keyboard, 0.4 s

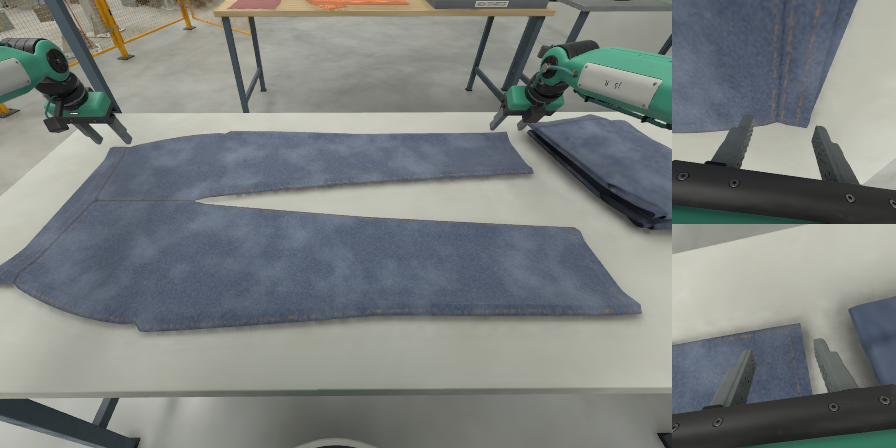R 440 386 724, -1 87 50, 100 1 0, 61. L -543 388 663, 0 94 34, -100 0 -1, 61. Base. Head 0 46. Camera 1239, 0 72 69, 100 0 0

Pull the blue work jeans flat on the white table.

R> a7 f21 w5 x3 L> d5 f21 w9 x3
